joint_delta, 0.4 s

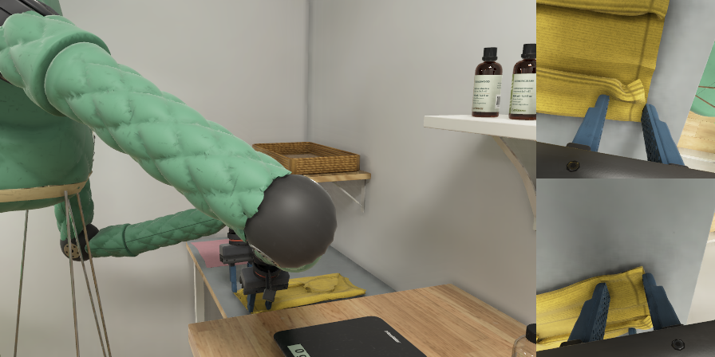R joints 56 43 -100 112 -121 46 -16, 550 -53 821, 0 43 -90, -100 0 0, 36. L joints 1 13 -27 113 19 -103 -57, 540 71 821, 0 -14 -99, -100 0 0, 36. Torso joints 892. Base. Camera 208 -1131 1360, 32 93 -18, 95 -32 0

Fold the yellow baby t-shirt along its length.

R497497500496498499500500 L500500500498500502500500 B500500500
